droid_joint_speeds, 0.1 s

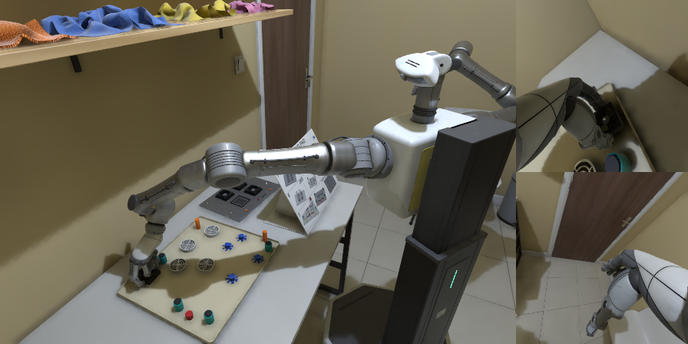R joints -14 85 52 127 91 -91 31, 427 -521 362, 0 0 -100, 100 0 0, 104, tips 9 -10 133, 25 112 135, 7 113 135, -11 113 131. L joints 53 97 -103 56 -89 61 -73, 316 875 22, 0 0 -100, 62 -79 -1, 56, tips 13 -14 134, 26 -86 135, 7 -87 135, -11 -44 71. Torso joints 661. Base. Camera -539 856 819, 78 -38 -49, -46 -89 -5

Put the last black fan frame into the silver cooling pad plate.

[0.00, 0.00, 0.00, 0.00, 0.00, 0.00, 0.00, 0.00, 0.000, 0.000, 0.000, 0.000, 0.000, 0.000, 0.000, 0.000, 0.000, 0.000, 0.000, 0.000, 0.00, 0.00, 0.00, 0.00, 0.00, 0.00, 0.00, 0.60, 0.004, -0.057, -0.005, -0.009, 0.031, 0.001, 0.000, 0.000, 0.000, 0.000, 0.000, 0.000, 0.000, 0.000, 0.000, 0.00]
